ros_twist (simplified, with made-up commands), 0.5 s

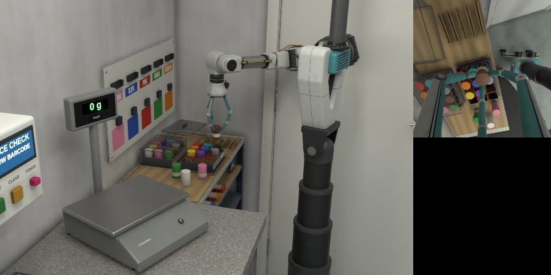R 529 -149 154, 0 0 -100, -88 47 0, 30, tips 0 -20 198, 19 12 199, -18 11 199. Base. Camera -602 1605 878, 52 -78 -35, -83 -56 0

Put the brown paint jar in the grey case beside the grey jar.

twist: {linear: {x: -0.053, y: 0.134, z: -0.028}, angular: {x: 0.00, y: 0.00, z: 0.00}}
gripper: {position: 0.015}
thumb: {thumb_x: 0.000, thumb_y: 0.000, thumb_z: 0.000}
index: {index_x: 0.000, index_y: 0.000, index_z: 0.000}
middle: {middle_x: 0.000, middle_y: 0.000, middle_z: 0.000}
cmd_vel: {linear: {x: 0.000, y: 0.000}, angular: {z: 0.000}}
